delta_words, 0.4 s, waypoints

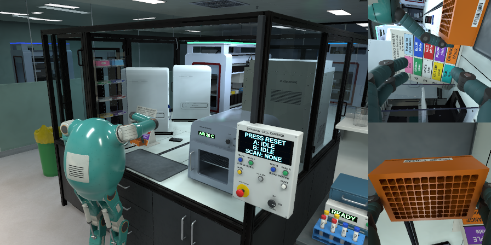R -401 784 2281, 11 98 15, -76 -1 65, 121, tips 0 -69 146, 12 69 147, -12 69 147. L -525 746 2286, 60 12 79, -4 99 -12, 60, tips 0 39 145, 12 -38 147, -12 -38 146. Base. Camera 938, 0 26 96, 100 -1 0

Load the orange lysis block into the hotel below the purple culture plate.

R right 0 close 14t500521504i500480504m500482504 L right 81 down 48 near 63 tipaway 1 cw 23 tipright 1 open 1t500500500i500500500m500500500 B500500500
